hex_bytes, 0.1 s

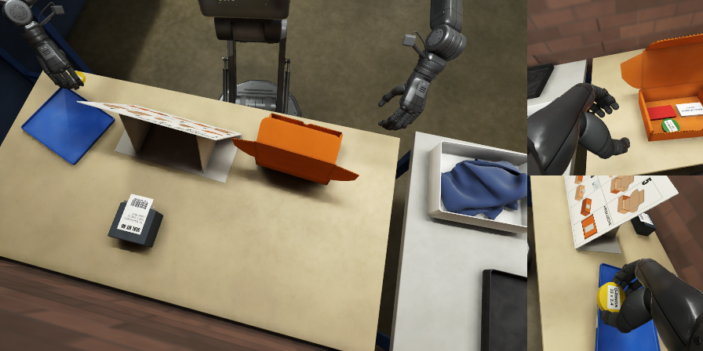R -666 894 664, 0 100 0, 56 0 -83, 47, tips 16 18 124, 21 80 126, 3 80 125, -12 72 122, -27 74 109. L 330 801 457, -47 88 -1, 7 5 100, 52, tips 15 -13 124, 21 -80 125, 4 -80 125, -13 -81 122, -27 -83 109. Base. Camera 1818, -2 95 32, 100 2 0

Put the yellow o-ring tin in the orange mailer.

9089087D77FE8026EFAA87F780D7F9800800800800800800800800800800800800800800800800800800754800800800800800800800800800800800800800800800800800800
